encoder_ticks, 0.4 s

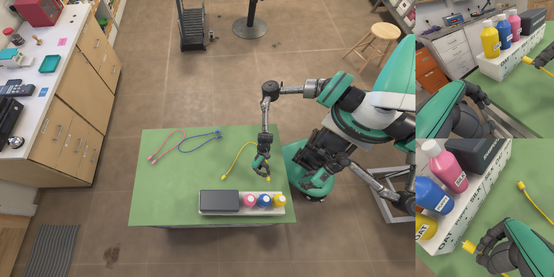R joints 61 62 -51 102 78 -66 86, 558 -209 80, -3 74 -67, 72 -45 -53, 2, tips 15 35 125, 23 53 125, 6 51 126, -10 43 56, -22 42 51. L joints 68 29 -76 124 22 -89 105, 453 -47 66, 13 -39 -91, -97 -24 -4, 28, tips 15 -26 124, 23 -68 125, 6 -68 125, -10 -40 66, -21 -39 60. Torso joints 211. Base. Camera 950 -203 1120, -30 -34 -89, -67 74 -6
2741,2757,1471,3214,2930,1294,3032,2,15,35,125,23,53,125,6,51,126,-10,43,56,-22,42,51,2818,2382,1187,3464,2304,1037,3247,28,15,-26,124,23,-68,125,6,-68,125,-10,-40,66,-21,-39,60,211,0,0,2048

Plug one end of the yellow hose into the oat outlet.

2711,2745,1467,3215,2977,1304,2992,0,16,46,122,23,50,124,6,46,124,-10,42,59,-21,41,54,2818,2382,1187,3464,2304,1037,3247,28,15,-25,124,23,-69,125,6,-69,125,-10,-41,66,-21,-39,59,211,0,0,2048
